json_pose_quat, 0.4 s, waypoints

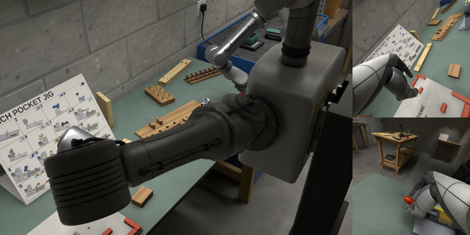R 377 -523 922, -3 -38 -92, -100 6 0, 15, tips 15 29 134, 17 73 136, 7 47 80, -11 43 71. L 470 346 1057, 0 0 -100, -82 57 0, 20, tips 14 -26 134, 17 -76 135, 7 -47 80, -11 -43 71. Base. Camera -151 828 1806, 45 -67 -59, -83 -55 0
{"right": {"position": [0.377, -0.523, 0.922], "rotation": [0.143, 0.672, -0.715, 0.132], "gripper": 0.015, "thumb": [0.015, 0.029, 0.134], "index": [0.017, 0.073, 0.136], "middle": [0.007, 0.047, 0.080], "ring": [-0.011, 0.043, 0.071]}, "left": {"position": [0.470, 0.346, 1.057], "rotation": [0.000, -0.463, 0.886, 0.001], "gripper": 0.020, "thumb": [0.014, -0.026, 0.134], "index": [0.017, -0.076, 0.135], "middle": [0.007, -0.047, 0.080], "ring": [-0.011, -0.043, 0.071]}, "base": [0.000, 0.000, 0.000]}

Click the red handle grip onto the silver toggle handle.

{"right": {"position": [0.378, -0.523, 0.922], "rotation": [0.142, 0.672, -0.715, 0.131], "gripper": 0.010, "thumb": [0.015, 0.032, 0.135], "index": [0.017, 0.068, 0.136], "ring": [-0.011, 0.043, 0.070]}, "left": {"gripper": 0.019, "thumb": [0.015, -0.026, 0.134], "index": [0.017, -0.075, 0.135]}}
